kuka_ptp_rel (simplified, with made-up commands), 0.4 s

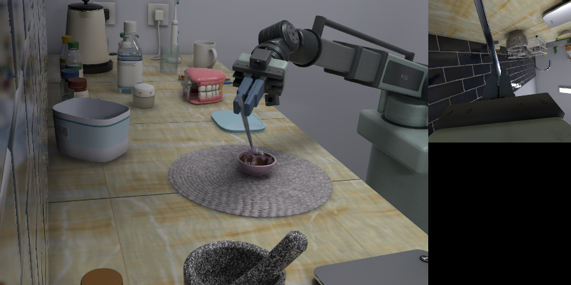R joints -30 105 105 147 31 -43 -35, 806 518 1112, 57 73 -38, -80 60 -4, 8. Camera 1123 1359 1397, -28 -88 -37, -96 28 6

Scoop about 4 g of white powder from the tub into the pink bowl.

PTP_REL {A1 2.26, A2 -1.34, A3 -29.1, A4 -29.6, A5 22.22, A6 10.93, A7 -18.10}
GRIP(0.0)
